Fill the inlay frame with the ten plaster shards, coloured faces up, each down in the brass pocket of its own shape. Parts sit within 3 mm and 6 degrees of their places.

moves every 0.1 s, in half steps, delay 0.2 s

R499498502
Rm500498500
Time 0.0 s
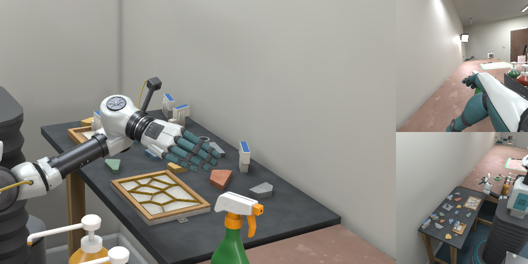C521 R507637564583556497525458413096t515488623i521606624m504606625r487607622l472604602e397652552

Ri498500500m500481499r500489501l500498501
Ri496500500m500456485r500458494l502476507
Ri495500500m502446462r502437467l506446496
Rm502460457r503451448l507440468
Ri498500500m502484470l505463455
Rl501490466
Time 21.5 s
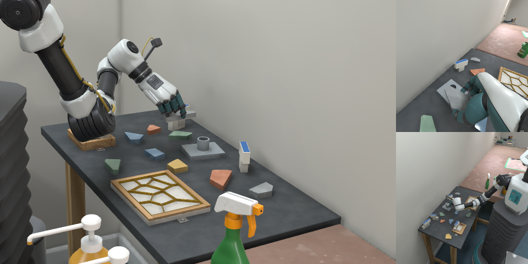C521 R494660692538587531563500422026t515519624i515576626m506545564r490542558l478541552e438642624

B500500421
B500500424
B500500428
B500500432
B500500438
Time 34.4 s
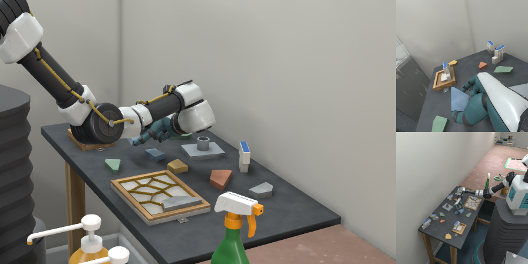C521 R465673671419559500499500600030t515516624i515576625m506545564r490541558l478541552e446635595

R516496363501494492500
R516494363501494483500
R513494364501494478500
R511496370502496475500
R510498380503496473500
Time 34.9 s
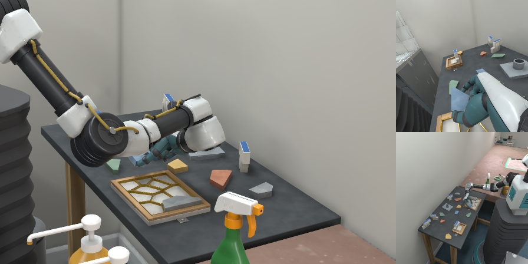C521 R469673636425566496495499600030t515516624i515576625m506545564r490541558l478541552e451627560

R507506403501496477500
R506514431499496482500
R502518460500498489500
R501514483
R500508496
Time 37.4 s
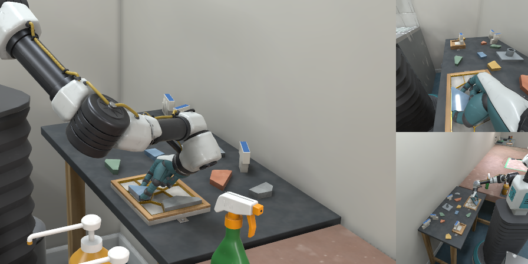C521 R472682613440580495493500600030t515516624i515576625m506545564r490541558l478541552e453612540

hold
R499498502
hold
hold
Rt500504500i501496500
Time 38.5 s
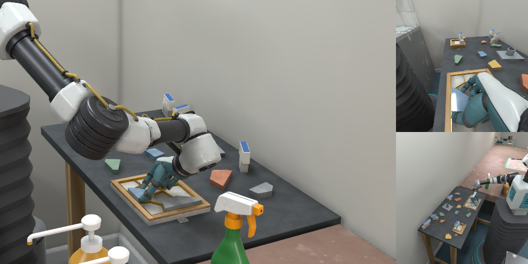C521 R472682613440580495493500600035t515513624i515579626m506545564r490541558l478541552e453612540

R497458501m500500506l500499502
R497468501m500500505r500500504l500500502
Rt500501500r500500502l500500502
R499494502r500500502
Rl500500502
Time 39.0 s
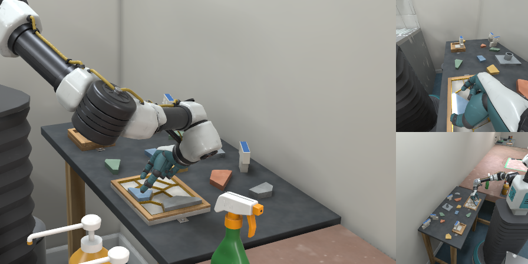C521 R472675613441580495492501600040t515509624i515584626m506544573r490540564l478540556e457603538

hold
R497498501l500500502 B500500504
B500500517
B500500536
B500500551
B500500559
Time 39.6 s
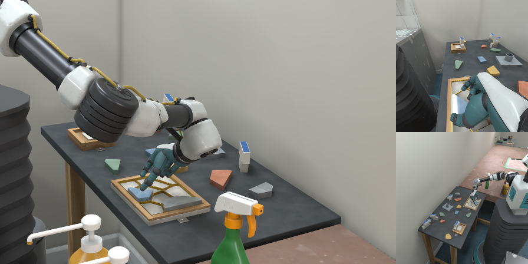C521 R472675617441580493489500599039t515510624i515584626m506544574r490540566l478539559e461603543

B500500559
B500500553
B500500539
B500500520
hold
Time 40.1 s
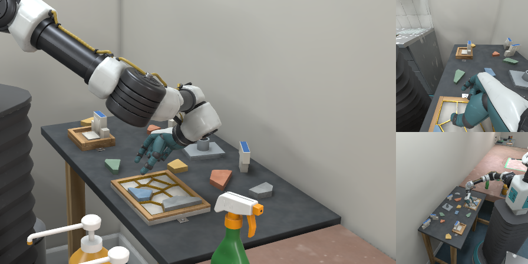C521 R467675640443580481469501595039t515510624i515584626m506544574r490540566l478539560e471603565

hold
hold
hold
hold
R500494510497504498500t500494500i500506500
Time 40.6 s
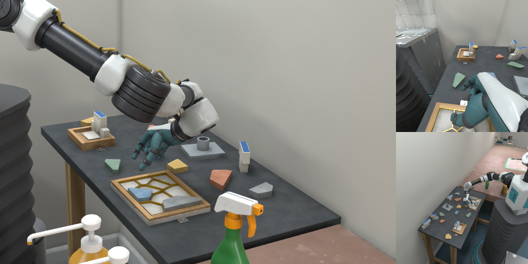C521 R467675642444580480467500594039t515510624i515584626m506544574r490540566l478539560e472603566

R503490518494510498500
R509484537489516494500
R513480554484522488500
R517476572481530482500t500499500
R521474583480538477500
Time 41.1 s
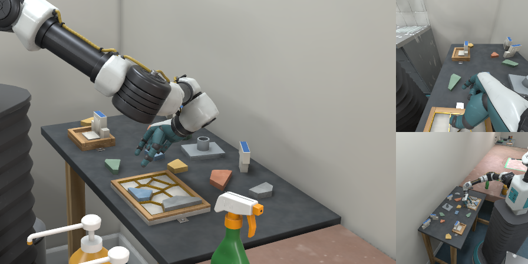C521 R469672649445581480477508597047t515505624i515589626m506544574r490540566l478539560e472605567

R523470590484546475500
R523468590488552473500
R523468587493558474500
R523468587497566475500
R523470587503576480500
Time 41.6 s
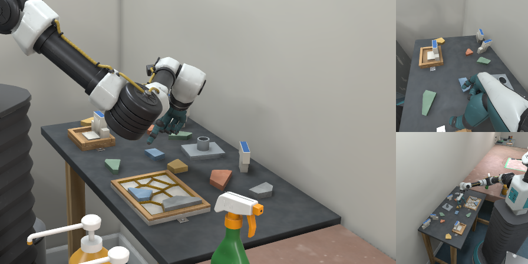C521 R475666670456589489519522596048t515504624i515590626m506544574r490540566l478539560e465619577

R522474584508584483500
R525480581510590490500
R525484581512594494500
R525492581511596499500
R524500583510596500500
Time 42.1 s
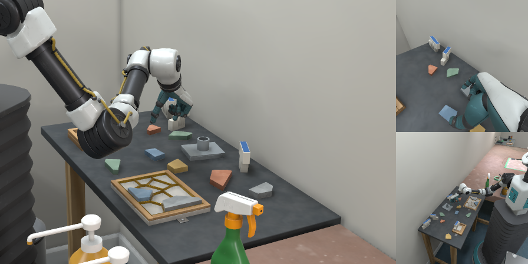C521 R483660692470593522580512559048t515504624i515590626m506544574r490540566l478539560e445639598

R522510584507592498500
R518518586502586494500
R510532577497572490500
R506542566494558488500
R503552554492544488500
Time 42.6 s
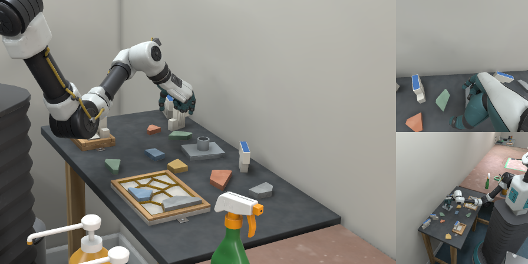C521 R490663714497592540599508488048t515504624i515590626m506544574r490540566l478539560e425639631

R505558545492532491500
R505556532492522494500
R502542517494514498500
R499524504
R497510500
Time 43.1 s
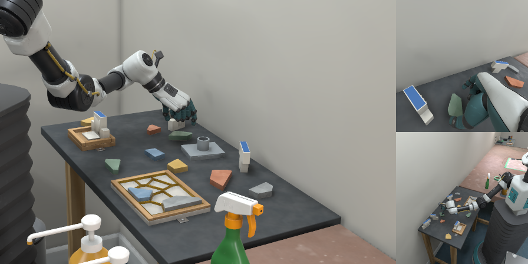C521 R492677724513594532593500462048t515504624i515590626m506544574r490540566l478539560e422628648

hold
R498496499500500500500
R497496498
hold
hold
hold
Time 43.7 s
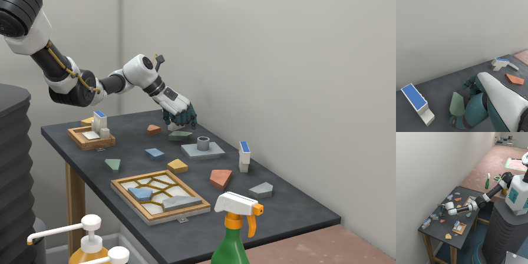C521 R492678724513594532592500461048t515504624i515590626m506544574r490540566l478539560e422628649

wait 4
R496508499
R494520498500498500500
R495526496
R497526498
R498520499
R498514499
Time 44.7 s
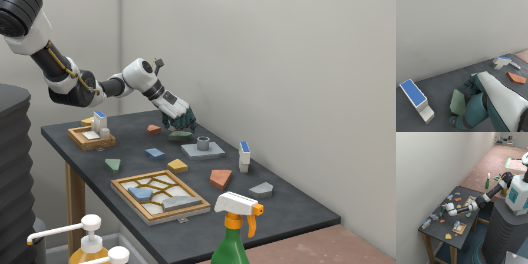C521 R492683724513594532593500462048t515504624i515590626m506544574r490540566l478539560e422628649

hold
hold
hold
Rt500505500i500496500
hold
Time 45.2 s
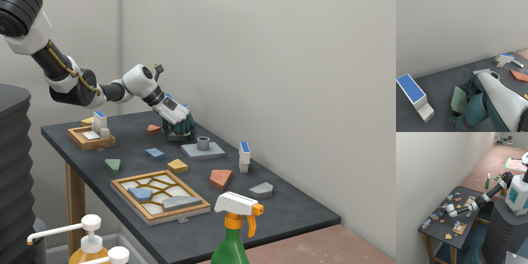C521 R492686724513594532593500462048t515504624i515589626m506544574r490540566l478539560e423627649

Rt500505500i500496500
Rt500504500i500496500
Rt500504500i500496500
Rt500504500i500496500
Rt500504500i500496500
Rt500503500i500496500
Rt500499500i500500499
Rt500503500i500496500l501500499
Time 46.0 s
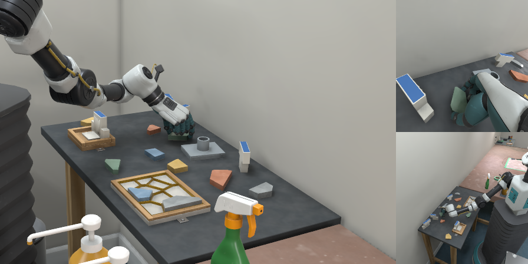C521 R492686724513594532593500462035t515513624i515581625m506544574r490540566l478539560e423627649

Rt500507499i500493499m500500497r500500497l501500497
Ri501493500
R498492499t501508499i501492499m500500497r500500497l500500497
R498486499m500500497r500500497l500500498
R498474499m500500497r500500497l500500498
R497462498m500500497r500500497l500501498
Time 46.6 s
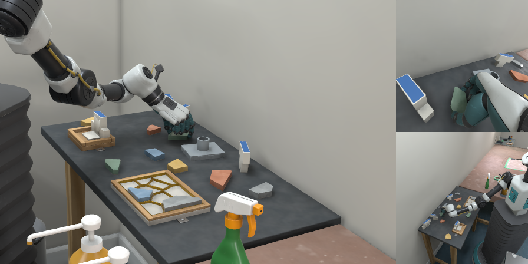C521 R492685724513594532593500462033t515514624i515579625m506544570r490540562l479540556e423627649

R496458499
R496462499m500500497r500501498l500501498
R497472500
hold
R498492499r499501499
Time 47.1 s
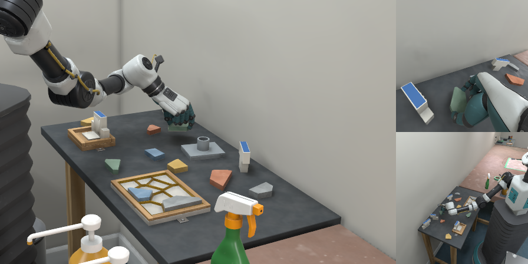C521 R492677724513594532593500462033t515514624i515579625m506544565r490541558l478541553e422628648

hold
hold
R494480488
R493462474500502500500
R489442450
R485432429498504499500
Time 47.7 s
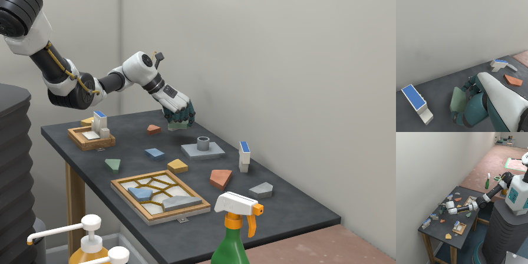C521 R491674722513594532592500462033t515514624i515579625m506544565r490542558l478541552e421630646

R481432405498506499500
R479442389499508502500
R476464379499510502500
R475484378497510500500
R473498376498510499500
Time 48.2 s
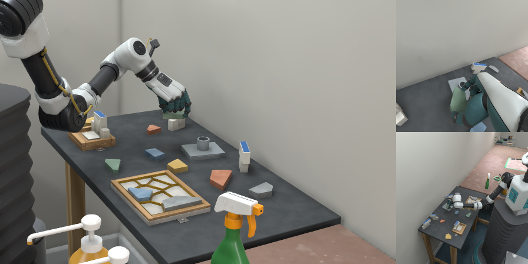C521 R487660699514594531590500457033t515514624i515579625m506544565r490542558l478541552e418642629

R475504378498508499500
R475510378500508500500
R476516379499510502500
R475524378497510500500
R476528379497510500500
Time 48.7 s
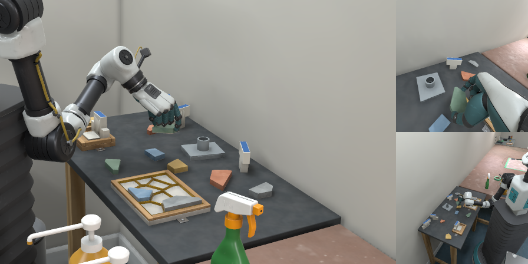C521 R481662668517594530587500450033t515514624i515579625m506544565r490542558l478541552e416650602

R475532378498508499500
R477532382500508500500
R476534386500508500500
R478530396499508502500
R482528417497506500500
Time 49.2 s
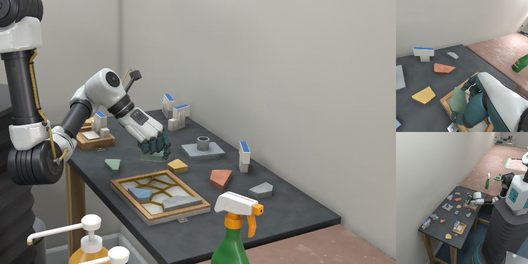C521 R476670638519594528583500444033t515514624i515579625m506544565r490542558l478541552e415646567

R487524439497506500500
R491518467
R496510486
hold
R499500502
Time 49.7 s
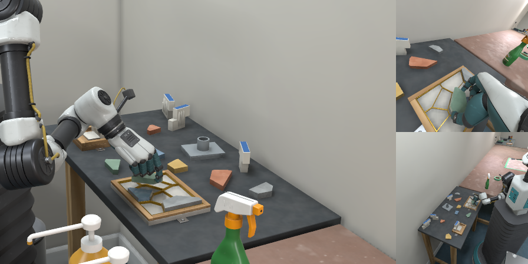C521 R473676623520594526581500441033t515514624i515579625m506544565r490542558l478541552e415638551

hold
hold
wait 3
R499498507
hold
hold
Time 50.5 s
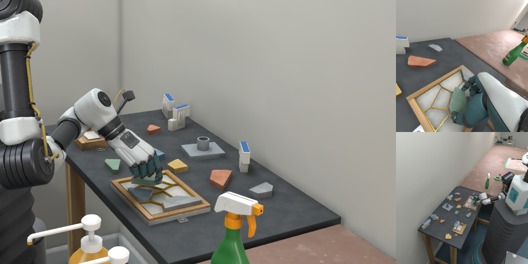C521 R473677623520595526581500441033t515514624i515579625m506544565r490542558l478541552e415638551

hold
R499508502500502500500
R499518502
R498520503500502500500
R498516503
R498512503
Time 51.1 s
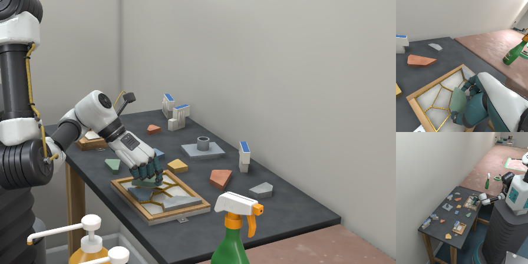C521 R473679623520595526580500440033t515514624i515579625m506544565r490542558l478541552e413639552

R499508502
R500506503
R500504503
R498502503
R498500503
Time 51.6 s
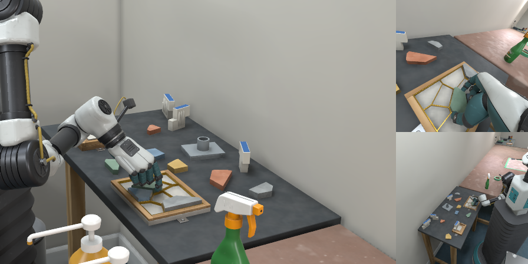C521 R473682624520595526580500440033t515514624i515579625m506544565r490542558l478541552e412639553

hold
hold
R499494502
R497492500
R496494499
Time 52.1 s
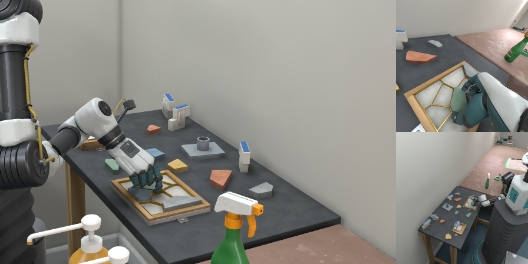C521 R473683624520595526580500440033t515514624i515579625m506544565r490542558l478541552e412639553

R494496501
R496500502
hold
R499502502
hold
